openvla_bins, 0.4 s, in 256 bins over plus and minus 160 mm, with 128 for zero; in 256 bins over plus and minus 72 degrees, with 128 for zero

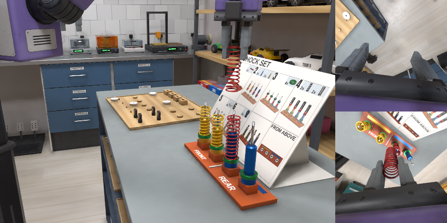R 157 -135 697, 0 95 32, 88 15 -44, 32. L -464 -398 1431, 0 95 31, -88 -15 45, 94. Base. Camera 1220, 0 -95 -31

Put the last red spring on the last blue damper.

143 146 68 129 145 134 58 128 128 128 128 128 128 255 128 128 128
